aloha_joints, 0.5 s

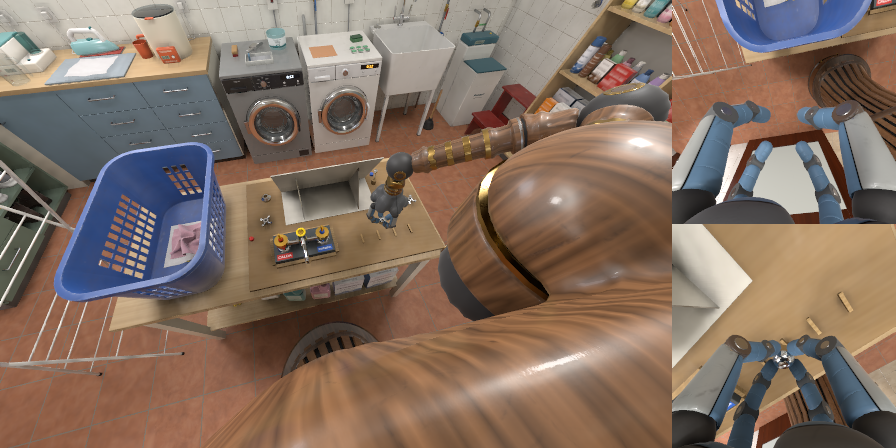R joints 81 93 -126 127 68 -60 -117, 438 -430 904, 1 0 -100, -98 19 -1, 24, tips 0 -20 178, 20 0 178, 0 23 179, -24 -1 178. L joints 102 100 -66 132 114 -100 144, 386 478 1307, 0 0 -100, 34 -94 0, 60, tips 0 40 178, 40 0 178, 0 -40 179, -40 0 178. Torso joints 427. Base. Head -28 58. Camera 94 -32 1657, 46 -25 -85, -47 -88 0
[1.773, 1.748, -1.156, 2.303, 1.986, -1.747, 2.521, 0.31, 0.000, 0.040, 0.178, 0.040, 0.000, 0.178, 0.000, -0.040, 0.179, -0.040, 0.000, 0.178, 1.408, 1.631, -2.200, 2.223, 1.194, -1.042, -2.047, 0.12, 0.000, -0.020, 0.178, 0.020, 0.000, 0.178, 0.000, 0.023, 0.179, -0.024, -0.001, 0.178, 0.427, 0.000, 0.000, 0.000, -0.489, 1.016]

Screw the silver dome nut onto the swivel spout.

[1.775, 1.747, -1.154, 2.304, 1.987, -1.747, 2.520, 0.31, 0.000, 0.040, 0.178, 0.040, 0.000, 0.179, 0.000, -0.040, 0.178, -0.040, 0.000, 0.179, 1.127, 1.664, -2.106, 2.292, 1.273, -1.108, -2.262, 0.05, 0.000, -0.009, 0.172, 0.005, 0.000, 0.170, -0.001, 0.004, 0.169, -0.008, 0.000, 0.169, 0.428, 0.000, 0.000, 0.000, -0.488, 1.016]
